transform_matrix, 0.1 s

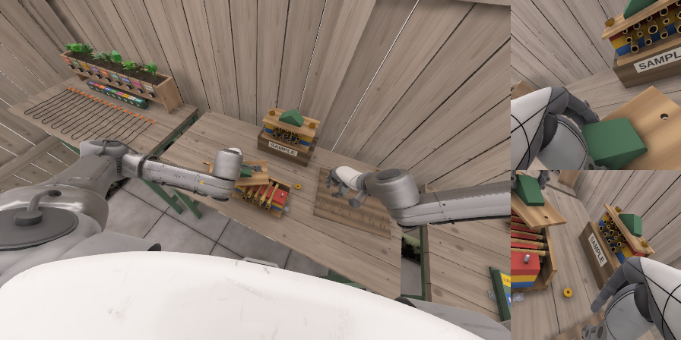R 464 -210 200, 0 0 -100, 86 50 0, 10, tips 16 32 134, 16 69 136, 7 47 80, -11 44 71. L 502 159 181, 3 2 -100, -96 -27 -4, 46, tips 13 -18 134, 26 -80 135, 7 -81 135, -12 -47 60. Base. Camera 125 13 769, 54 11 -83, 19 -98 0
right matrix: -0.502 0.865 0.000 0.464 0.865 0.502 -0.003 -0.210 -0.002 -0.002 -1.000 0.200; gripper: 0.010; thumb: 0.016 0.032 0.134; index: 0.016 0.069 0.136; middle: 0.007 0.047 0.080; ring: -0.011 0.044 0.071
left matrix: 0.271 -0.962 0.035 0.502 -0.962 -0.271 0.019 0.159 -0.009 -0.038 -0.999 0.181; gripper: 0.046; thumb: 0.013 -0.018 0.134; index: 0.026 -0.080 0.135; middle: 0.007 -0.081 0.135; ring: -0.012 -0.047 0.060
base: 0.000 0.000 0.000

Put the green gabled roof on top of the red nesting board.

right matrix: -0.502 0.865 0.000 0.464 0.865 0.502 -0.002 -0.210 -0.002 -0.001 -1.000 0.200
left matrix: 0.110 -0.993 0.037 0.494 -0.994 -0.110 0.004 0.128 0.000 -0.037 -0.999 0.184; gripper: 0.031; thumb: 0.014 -0.045 0.128; index: 0.025 -0.067 0.133; middle: 0.007 -0.068 0.131; ring: -0.011 -0.046 0.060
